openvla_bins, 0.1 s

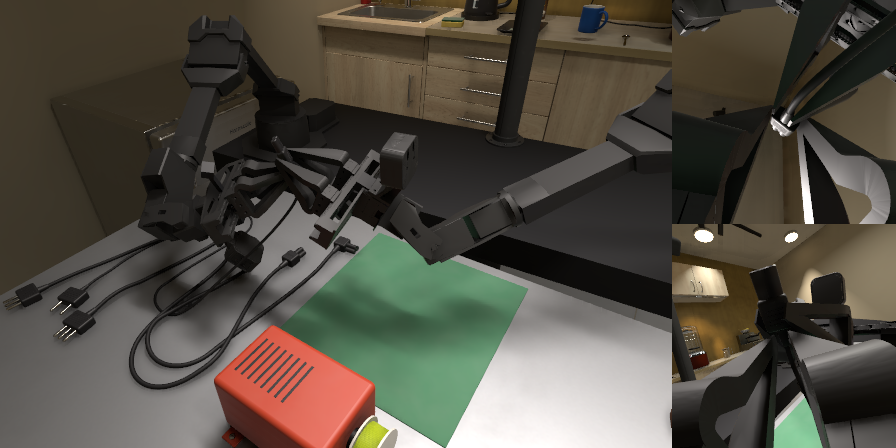R -59 -63 562, 91 -32 -26, -2 59 -81, 10. L -58 -80 545, -85 -53 8, -46 64 -62, 21. Camera 1304, -4 -81 -58

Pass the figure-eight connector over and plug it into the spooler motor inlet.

126 129 129 128 128 128 78 128 128 128 128 128 128 64
